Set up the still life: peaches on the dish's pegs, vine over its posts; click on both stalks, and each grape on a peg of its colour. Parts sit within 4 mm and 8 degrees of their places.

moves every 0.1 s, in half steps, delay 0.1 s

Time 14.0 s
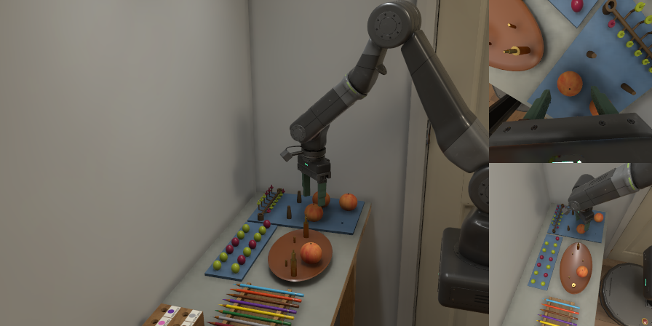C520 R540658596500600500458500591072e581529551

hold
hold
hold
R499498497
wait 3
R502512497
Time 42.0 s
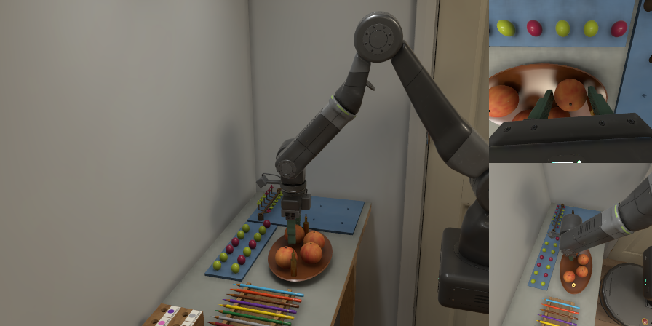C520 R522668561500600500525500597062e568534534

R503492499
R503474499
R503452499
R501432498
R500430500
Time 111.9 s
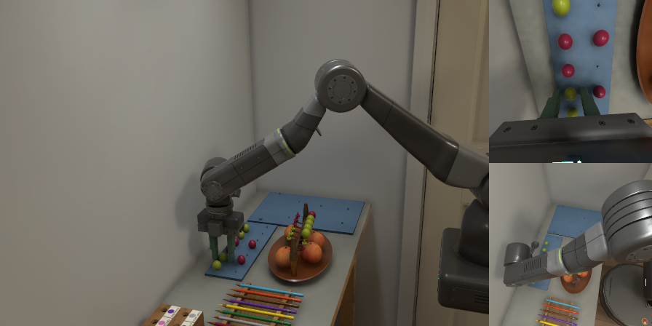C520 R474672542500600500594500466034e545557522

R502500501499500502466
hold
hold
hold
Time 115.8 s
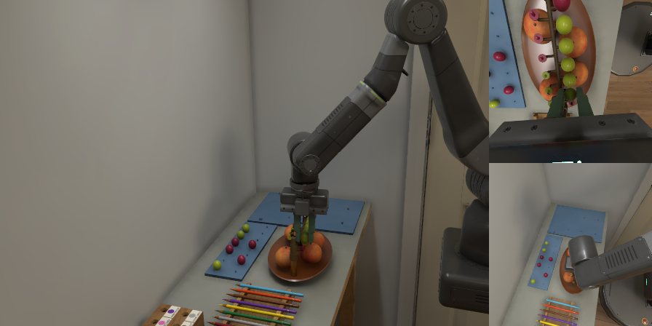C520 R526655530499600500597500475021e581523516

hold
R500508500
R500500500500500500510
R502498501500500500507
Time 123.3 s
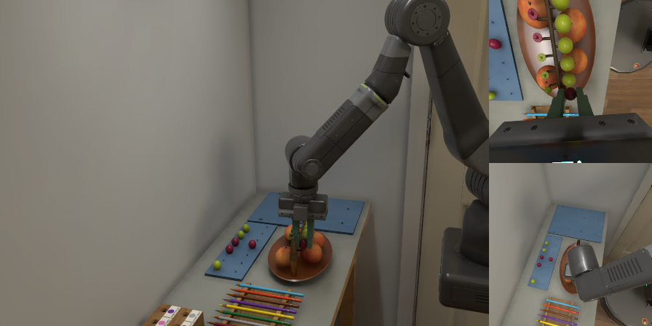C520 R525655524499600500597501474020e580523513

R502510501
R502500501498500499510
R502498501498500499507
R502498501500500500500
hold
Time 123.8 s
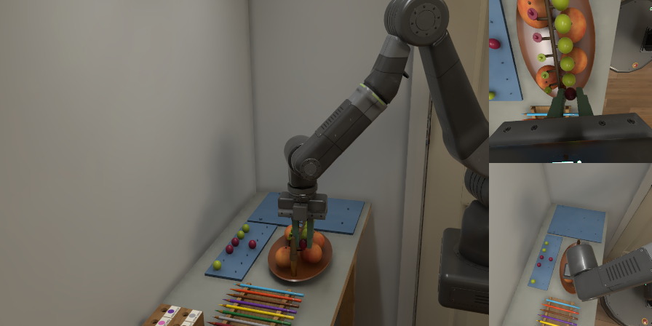C520 R524655524500600499597500474020e581523513

hold
hold
R502494501
R502478501
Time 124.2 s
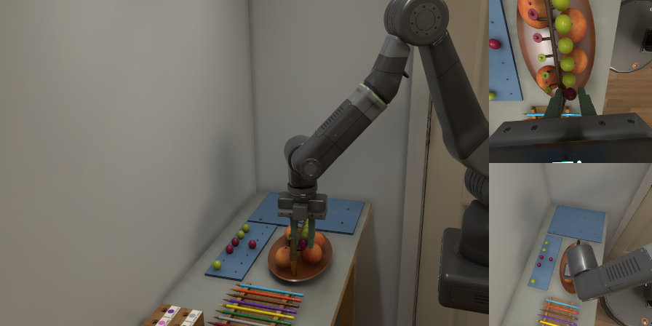C520 R524655524500600500597500474027e581523513

R502458501
R497446505
R488444514
R473460532500502500500
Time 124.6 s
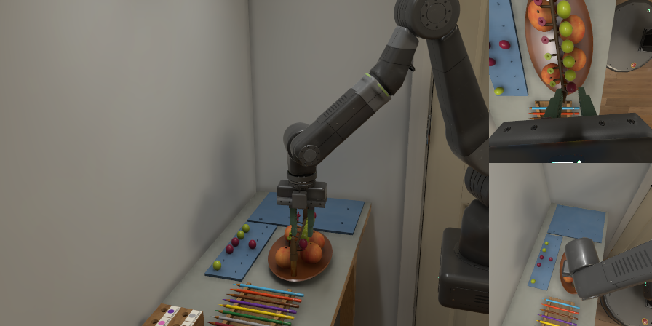C520 R524646525500600500597500474027e586520514

R456478550500504500507
R440494566500504500500
R432500574500506500500
R428506579500506500500
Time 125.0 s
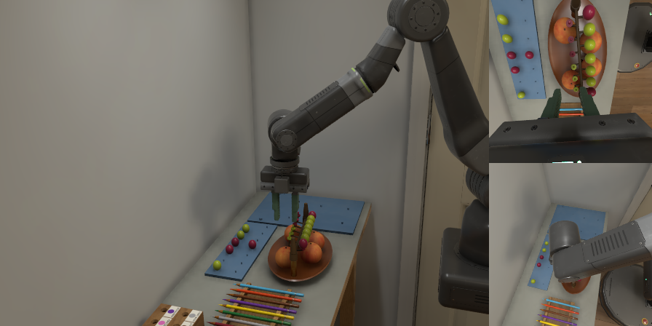C520 R513642536500600499596500472034e583522518

R428514577502506501500
R435534569502506501500
R446554560500506500500
R462574544500506500500
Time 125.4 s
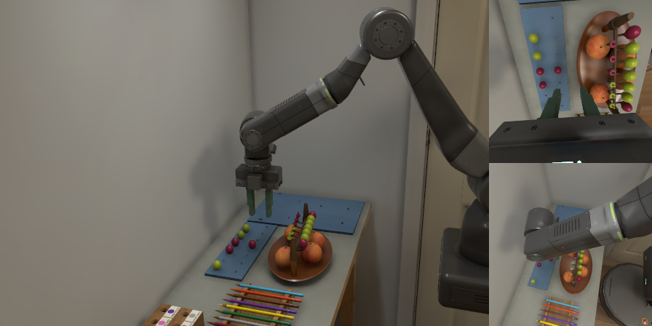C520 R498647552500600500595499467034e569531526

R476584527
R489570512
R498548503
R500524500
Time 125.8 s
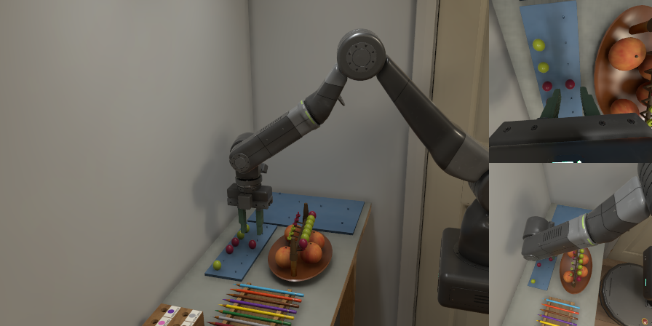C520 R493663557501600499594499465034e558542530

hold
hold
R503498499
R503502499
R504514501
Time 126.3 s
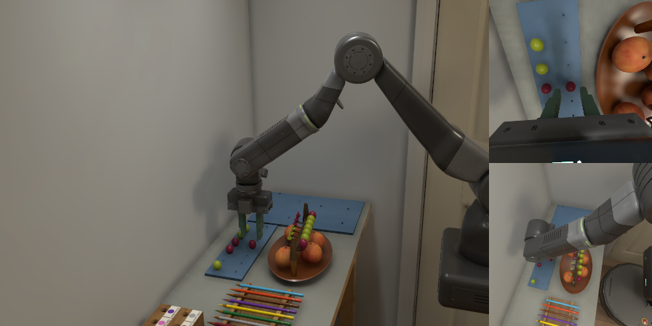C520 R493665557500600500594500465034e556544530

R503528502
R502534501
R502530501
R503516499
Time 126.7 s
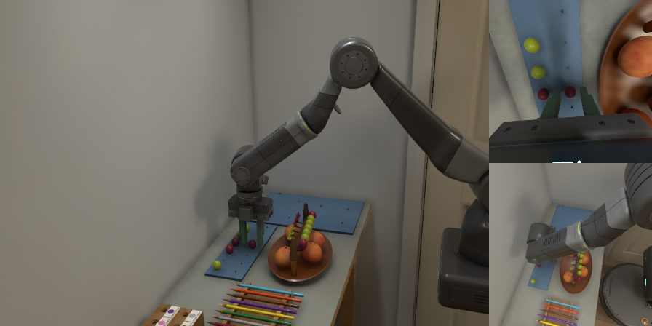C520 R493671557500600500594499466034e554546531

hold
hold
R502498501502500501466
hold
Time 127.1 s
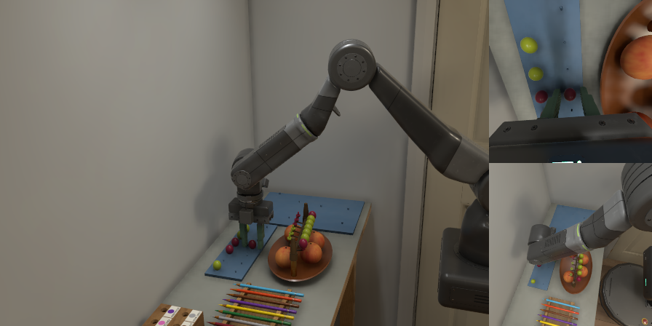C520 R493672557500600500594500465034e553547531

hold
hold
hold
hold
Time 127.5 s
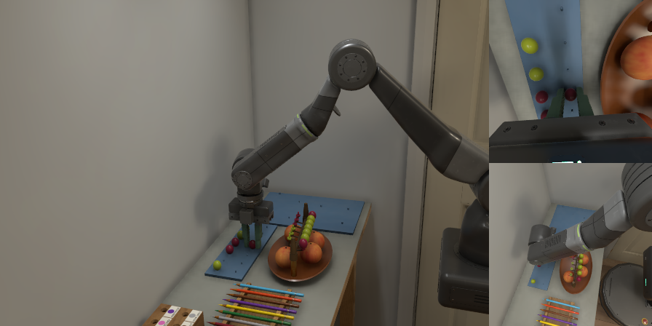C520 R493672557500600500594500465021e553547531

R501496498
R501480498
R503460499
R506436502
R511420502500496500500
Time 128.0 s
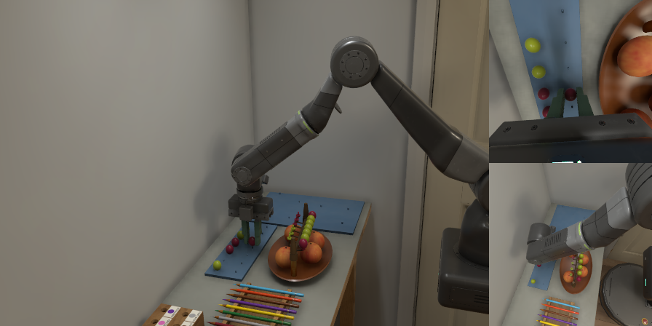C520 R493668557500600500594500466020e555545531

R525412503498494499500
R538414504498494499500
R553432507500494500500
R566454509500494500500
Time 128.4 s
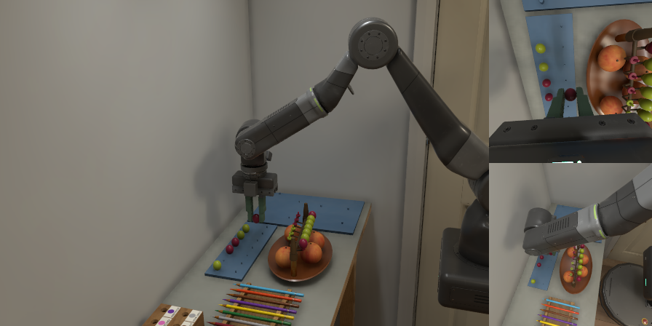C520 R498651558500600500595500469020e565535530

R583476511500494500500
R590490511500494500500
R585498510
R572504508501496498500
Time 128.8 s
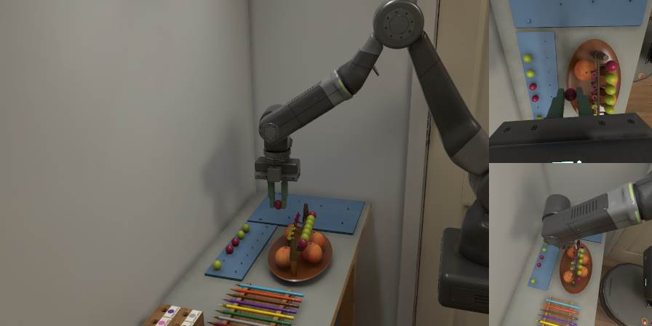C520 R514645560499600500596501473020e578525530

R547510506
R525514503
hold
R503502499
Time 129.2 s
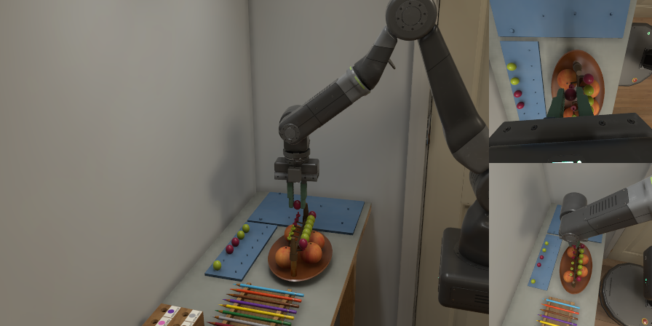C520 R525646561500600500597500475020e583523530

hold
hold
R503502499
R504506498
R504510498
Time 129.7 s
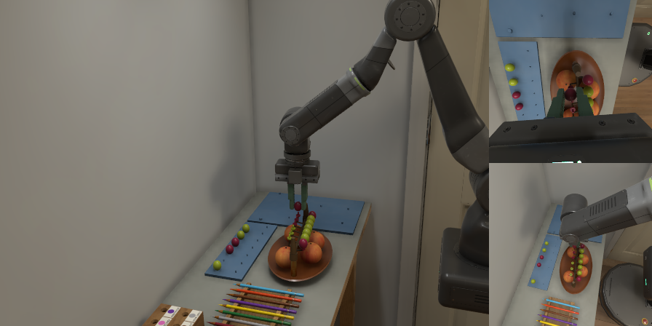C520 R525647561500600500597500475020e583523530

R503512499
R502514501
R503514499
R501516498
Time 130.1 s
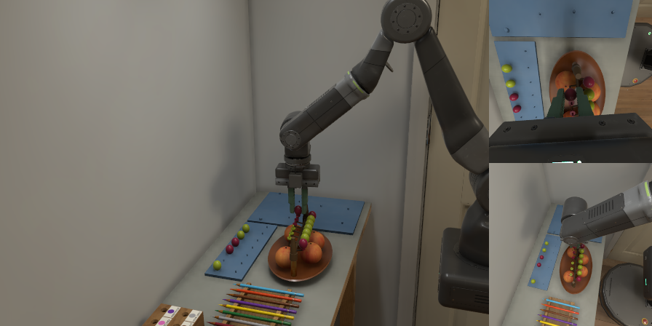C520 R525650561500600500597500475020e581524531

R504520498
hold
R507518497
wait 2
R507508497
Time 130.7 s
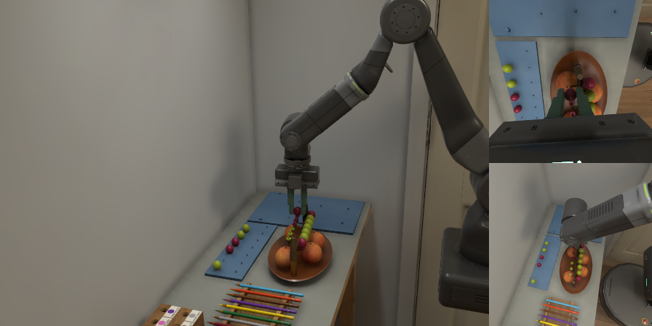C520 R524651561499600501597501475020e580524531

R507500497498500499510
R506500499498500499507
hold
hold
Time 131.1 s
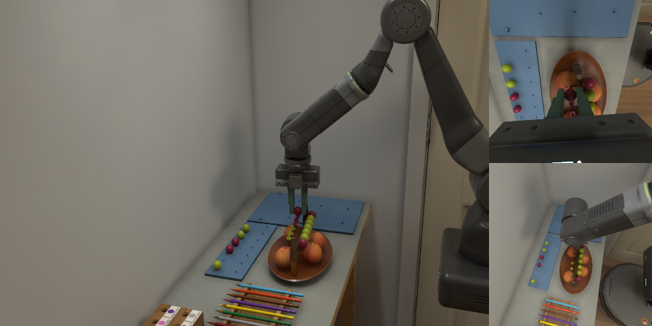C520 R525651561499600500597501475020e581524531

R503494499
R501476498
R501458498
R494448498
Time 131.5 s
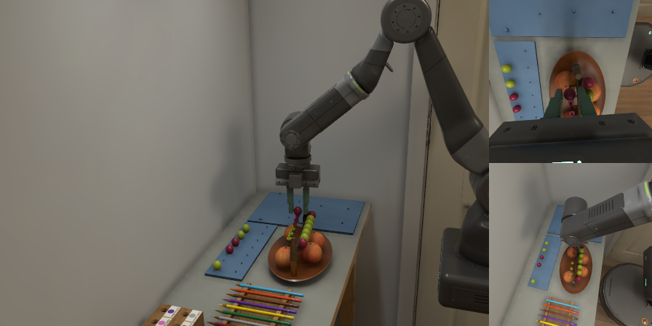C520 R525649561500600500597500475027e582523531

R481450499500502500500
R453460502500504500500
R426474502500504500507
R404490502500504500500
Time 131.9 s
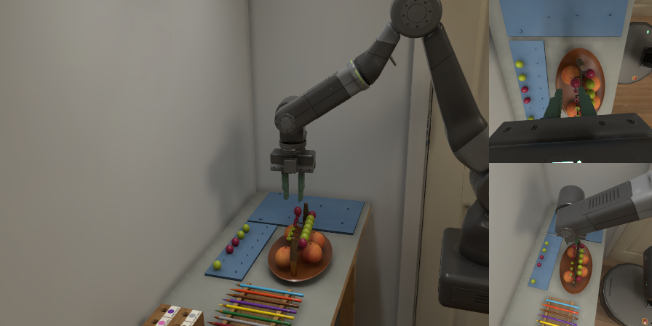C520 R520639561500600500596500473027e584522530

R395500501500506500500
R396512499500506500500
R401526500500506500500
R417550501499506502500
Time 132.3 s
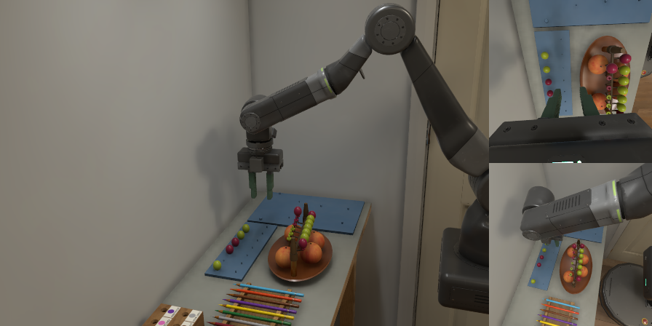C520 R498639561500600500595500470034e570531531

R434572501499506502500
R457586499
R474590499502504501500
R490572500
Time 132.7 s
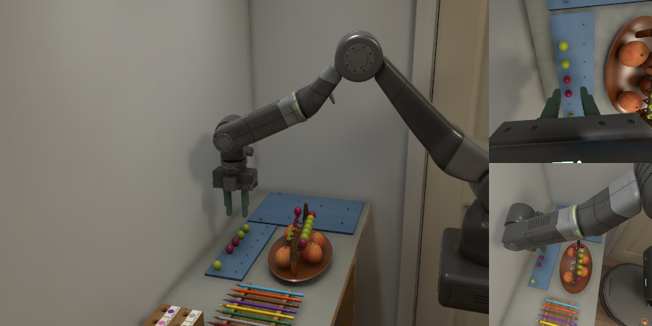C520 R483653562501600499594499466034e556545532

R497550501
R502524501
hold
R503498499
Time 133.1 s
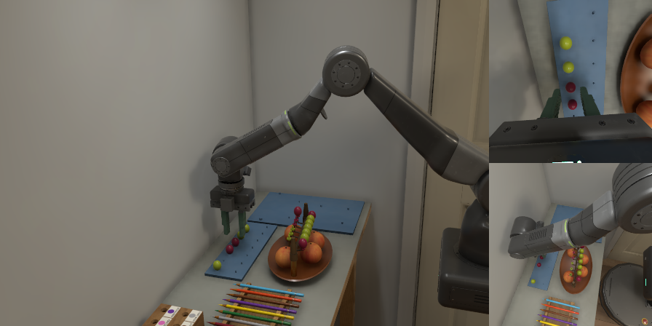C520 R481665562500600500594500465034e550551533

hold
R503500499
R503514499
R503528499
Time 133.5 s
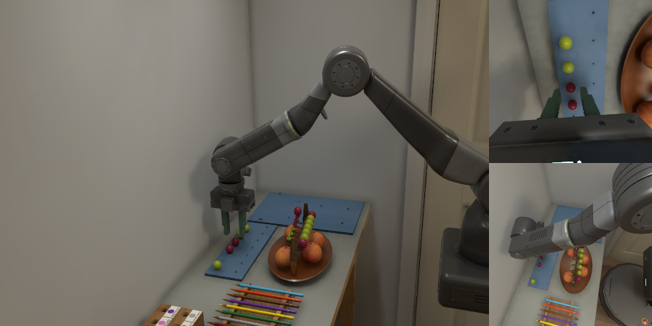C520 R482665562500600500594500465034e550551533

R501532498
R503528499
R503516499
hold
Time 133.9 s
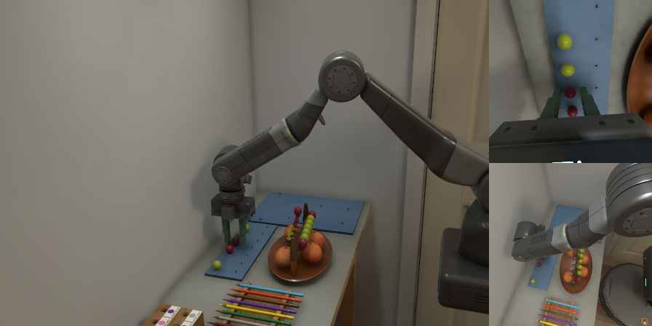C520 R482671561500600500594500465034e548554533

hold
R502498501499500502466
hold
hold
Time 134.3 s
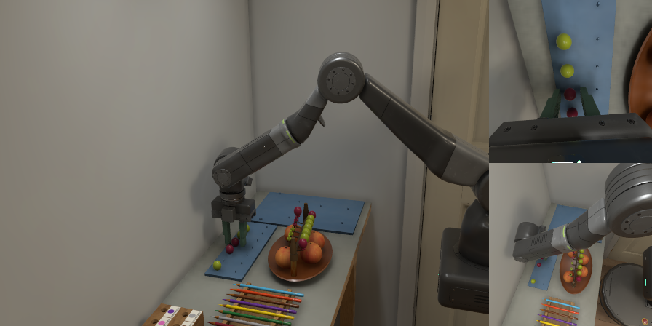C520 R482672561500600500594500465034e548555533

hold
hold
hold
R501494498
R501476498
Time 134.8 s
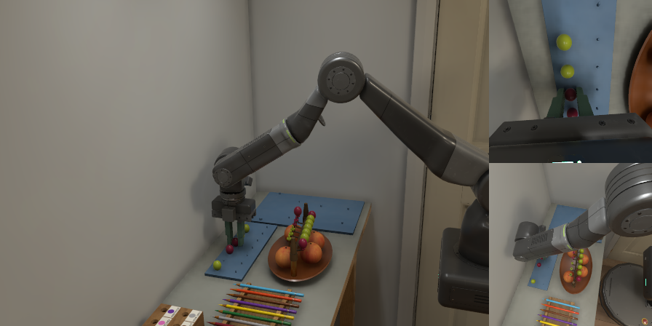C520 R482672562500600500594500465020e548555533

R503454499
R507424500500498500500
R516404499500496500500
R529396496500494500500
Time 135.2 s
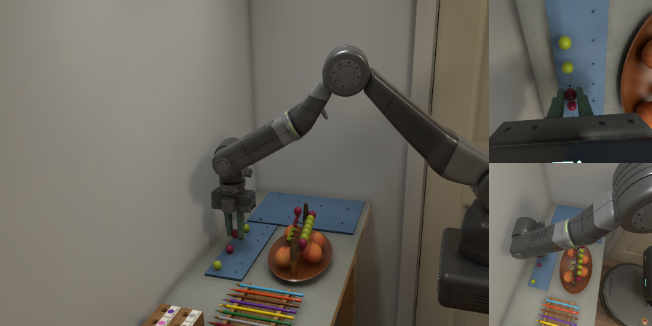C520 R482663561500600500594500465020e552550533

R548402494501494498500
R567420490501494498500
R585442486500494500500
R601468484498494499500
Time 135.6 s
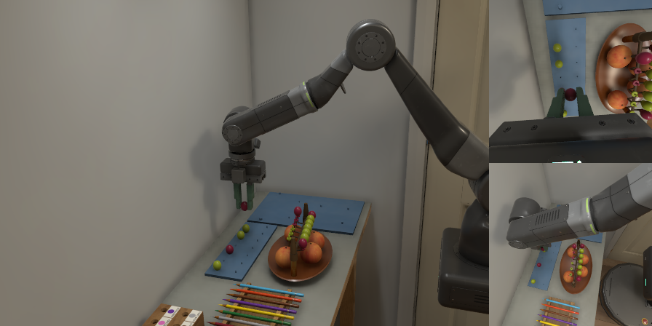C520 R491643560500600500595500469020e565535530

R609488483498494499500
R606500483
R595504485500496500500
R567512490
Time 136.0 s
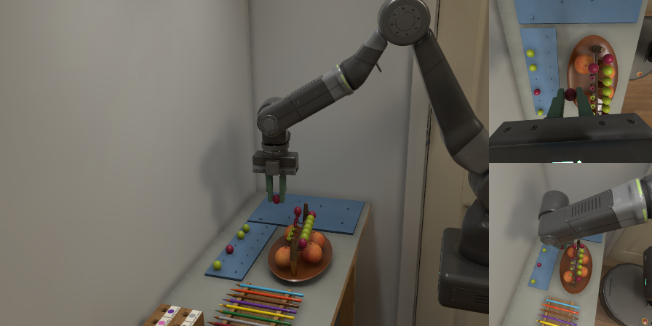C520 R513639557499600500596501473020e581524528

R539522493
R517532497
R506534499
R503524499
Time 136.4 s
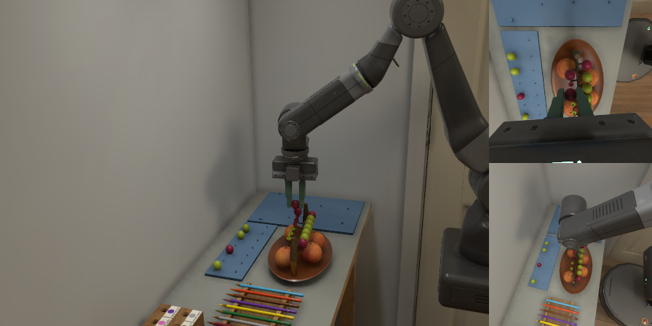C520 R523644555499600500597500474020e584521527

hold
hold
hold
R501502498
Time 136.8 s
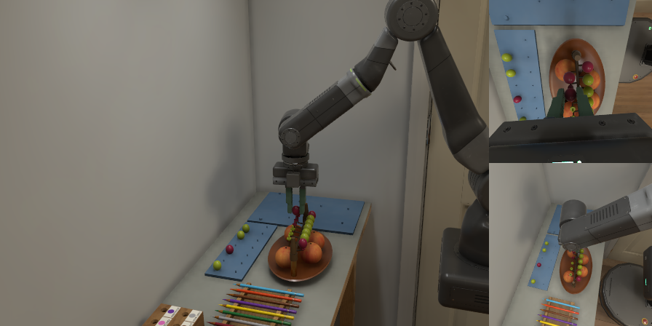C520 R523647555500600500597500474020e582522528

R503506499
R503510499
R502512501
R503514499
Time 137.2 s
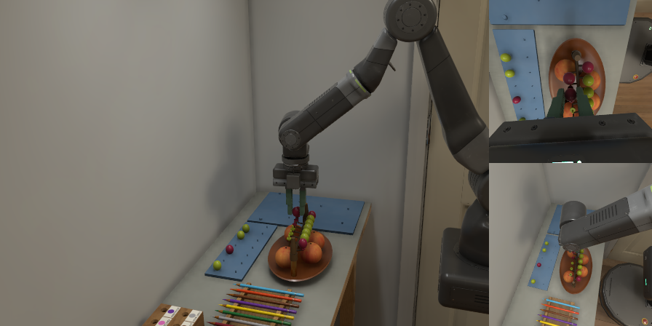C520 R523648555500600500597500474020e582523528

R503516499
R503516499
R503520499
R504522498
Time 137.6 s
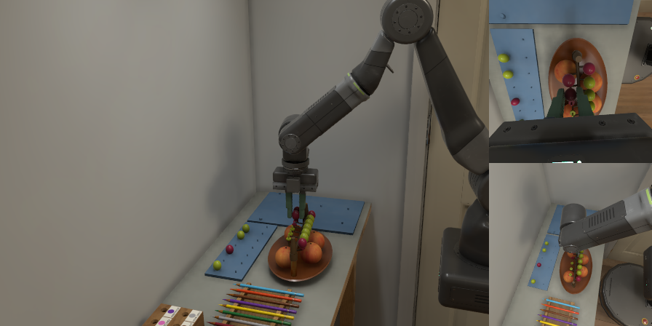C520 R523650555499600500597501474020e580524528

R506520499
R507518497499500497500
hold
R507516497
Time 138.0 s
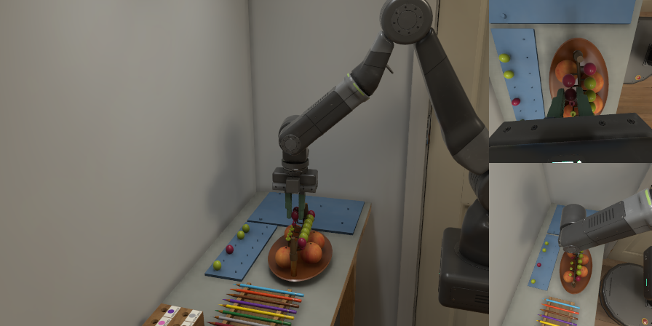C520 R522651555499600500597501474020e580524528

R508508498
R508500498499500497510
R506498499499500497507
hold
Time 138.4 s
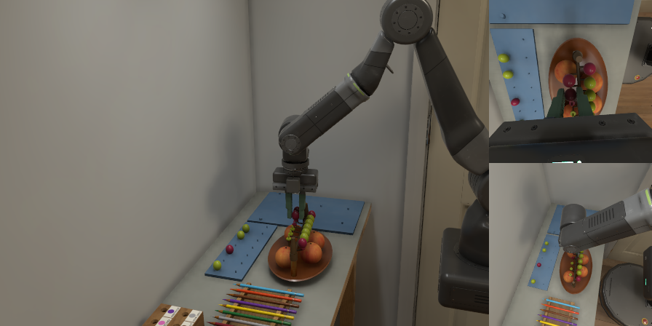C520 R523651555499600500597501474020e580524528

hold
hold
hold
R503496499
R503480499
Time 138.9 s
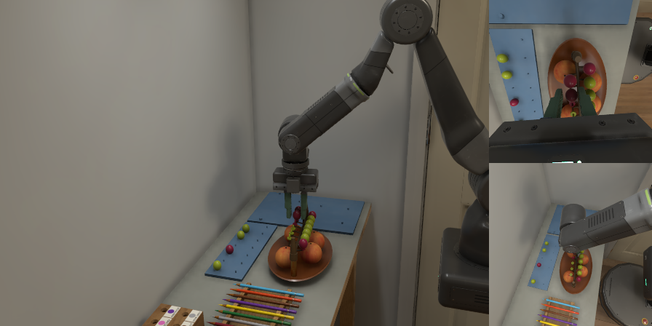C520 R523651555500600500597500474027e580524528

R501462498
R496448499
R488446499
R470456498
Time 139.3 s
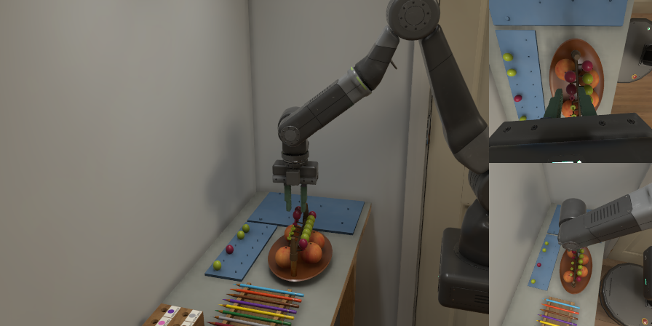C520 R523644555500600500597500474027e584522527

R450474495500502500500
R427490493500504500500
R410498494500506500507
R401502492500506500500
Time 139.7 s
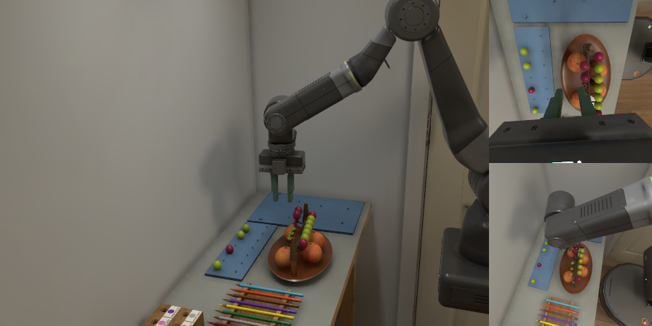C520 R512638554500600500596500473027e581523527

R401506492502506501500
R405518493501506503500
R412534493499504502500
R429556494500504500500
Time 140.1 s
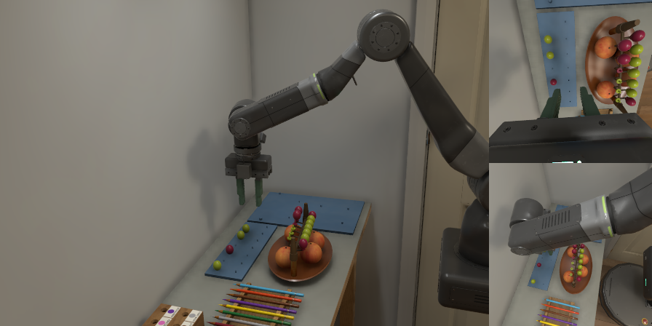C520 R491640553500600500595500469034e566534527

R447574495500504500500
R471582497501504503500
R486580500
R496564499
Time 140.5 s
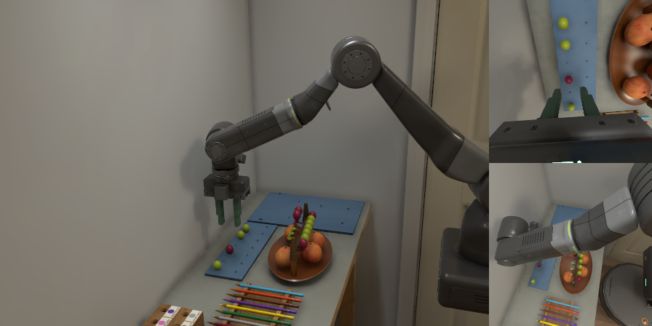C520 R479654552501600500594499466034e553546527

R500544500
R503522499
hold
hold
